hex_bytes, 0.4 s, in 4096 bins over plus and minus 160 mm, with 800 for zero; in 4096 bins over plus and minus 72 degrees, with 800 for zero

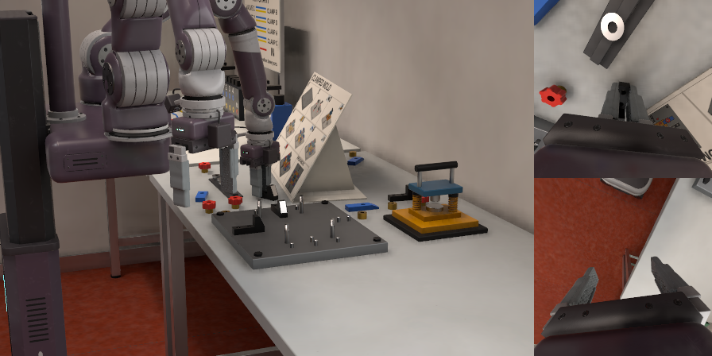R -103 363 1296, 0 100 0, 67 0 75, 94. L -23 575 2053, 0 100 1, 71 -1 71, 18. Base. Camera 592, 0 26 97, 100 1 0

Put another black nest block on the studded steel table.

8047FD7FE80080080000064770152F80D7F5673FF8800800800
